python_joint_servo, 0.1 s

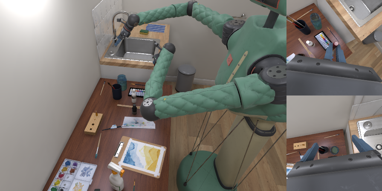R joints 79 78 -83 106 -117 56 41, 809 -581 436, 61 -5 -79, -9 -100 0, 109. L joints 66 -3 -88 108 -143 76 53, 517 -421 349, 34 -52 -78, -83 -55 0, 12. Torso joints 861. Base. Camera 635 842 1130, -2 -75 -66, -100 1 2
right.servo_j([1.387, 1.365, -1.455, 1.858, -2.047, 0.981, 0.716])
right.gripper.move(0.109)
left.servo_j([1.154, -0.058, -1.537, 1.883, -2.493, 1.330, 0.928])
left.gripper.move(0.012)
torso.move(0.861)
base.move(0.000, 0.000, 0.000)

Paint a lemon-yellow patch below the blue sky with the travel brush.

right.servo_j([1.385, 1.365, -1.455, 1.861, -2.055, 0.979, 0.721])
left.servo_j([1.138, -0.055, -1.551, 1.873, -2.511, 1.315, 0.929])
left.gripper.move(0.000)
